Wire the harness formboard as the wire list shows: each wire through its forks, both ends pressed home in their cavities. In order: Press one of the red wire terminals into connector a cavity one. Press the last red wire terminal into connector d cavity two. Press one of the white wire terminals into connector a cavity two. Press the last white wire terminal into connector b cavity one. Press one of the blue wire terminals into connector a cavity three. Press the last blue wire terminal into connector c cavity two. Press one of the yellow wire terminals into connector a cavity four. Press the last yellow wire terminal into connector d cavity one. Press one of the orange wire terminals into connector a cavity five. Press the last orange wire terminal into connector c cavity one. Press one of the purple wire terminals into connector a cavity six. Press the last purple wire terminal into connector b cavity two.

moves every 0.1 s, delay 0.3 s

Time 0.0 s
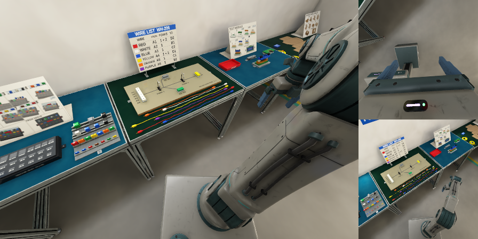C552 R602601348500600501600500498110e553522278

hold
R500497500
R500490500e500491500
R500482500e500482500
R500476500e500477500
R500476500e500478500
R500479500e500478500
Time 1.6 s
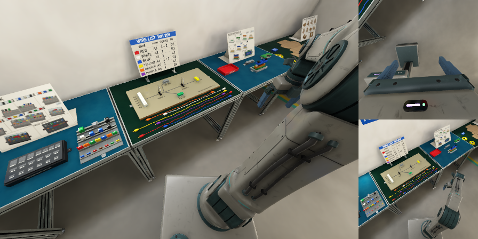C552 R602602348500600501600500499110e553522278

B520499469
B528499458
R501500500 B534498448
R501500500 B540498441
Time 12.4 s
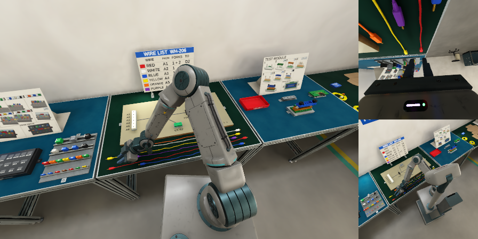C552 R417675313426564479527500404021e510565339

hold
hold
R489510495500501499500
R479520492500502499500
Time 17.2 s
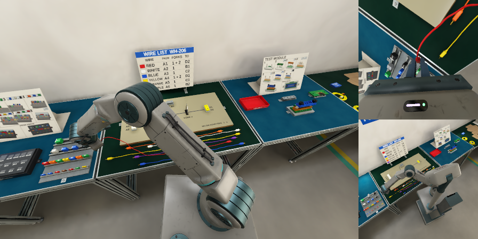C552 R388663335474592529571539441011e476560308

R518494545511488490500e505502508
R518494545510487490500
R517494544509487490500
R518494544509487489500
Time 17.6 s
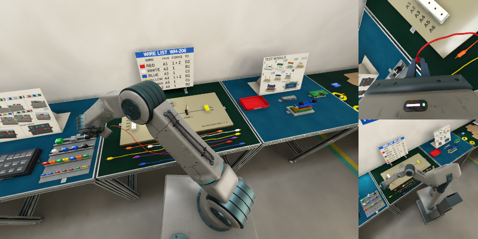C552 R396660356482588544585536462011e478561312

R519495545509486489500
R518496545509486490500
R518498544509486490500
R518502544509486490500
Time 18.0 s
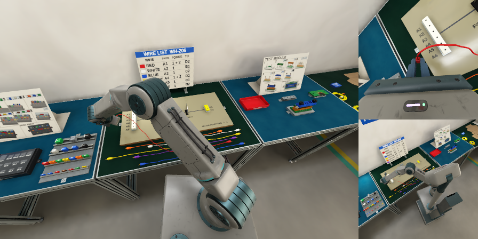C552 R403658375486584552595526484011e481563317

R517506544509487490500e503511512
R516511542508487490500e501514512
R515513539508488491500
R513515531506490493500
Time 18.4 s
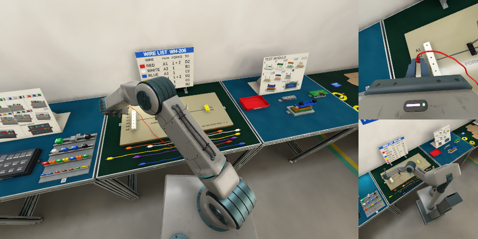C552 R410659393487579560599513505011e484567323

R509515522505493496500
R505514511503496498500
R501511503
R500506500
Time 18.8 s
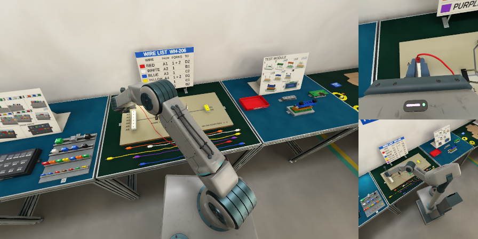C552 R414664406486575564598502519011e484571327

hold
hold
hold
R500500500
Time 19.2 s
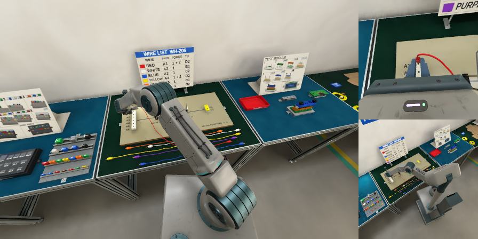C552 R415668408485574565598500522011e484575329

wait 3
R499505500
R498511500
R499513500
R500510499
R500509499
